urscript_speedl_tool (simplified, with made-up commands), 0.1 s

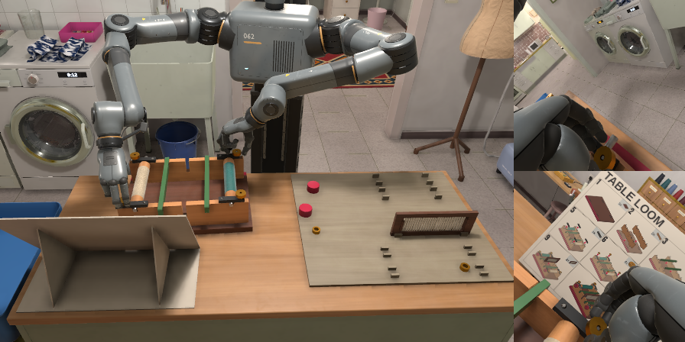R -343 713 833, 1 100 -4, 19 -4 -98, 20, tips 17 28 123, 25 64 124, 6 65 125, -14 43 56. L -56 710 1069, -4 100 1, 96 4 -29, 33, tips 17 -22 123, 26 -72 124, 6 -72 124, -13 -40 66. Base. Camera 839, 1 60 80, 100 -1 0

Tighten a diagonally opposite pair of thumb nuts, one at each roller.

right: speedl(in_tool([0.000, 0.000, 0.000, 0.00, 0.00, 0.00]), a=5)
right: rq_move(242)
right: set_thumb([0.000, 0.000, 0.000])
right: set_index([0.000, 0.000, 0.000])
right: set_middle([0.000, 0.000, 0.000])
right: set_ring([0.000, 0.000, 0.000])
left: speedl(in_tool([0.000, 0.000, 0.000, 0.00, 0.00, 0.00]), a=5)
left: rq_move(183)
left: set_thumb([0.000, -0.039, 0.000])
left: set_index([-0.003, 0.035, 0.000])
left: set_middle([0.000, 0.040, 0.000])
left: set_ring([0.000, 0.000, 0.000])
set_base([0.000, 0.000, 0.00])
